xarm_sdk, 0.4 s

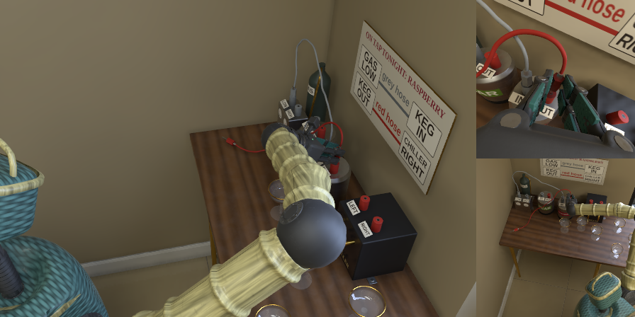R 891 -310 243, 74 -42 -53, -49 -87 0, 21. Base. Camera -120 -683 1139, 61 43 -66, 58 -82 0
arm.set_servo_cartesian([890.7, -310.0, 243.2, -179.8, -58.1, -29.6])
arm.set_gripper_position(156)
base.move(0.0, 0.0, 0.0)

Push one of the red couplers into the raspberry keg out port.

arm.set_servo_cartesian([890.8, -310.4, 235.8, -179.8, -58.2, -29.7])
arm.set_gripper_position(2)
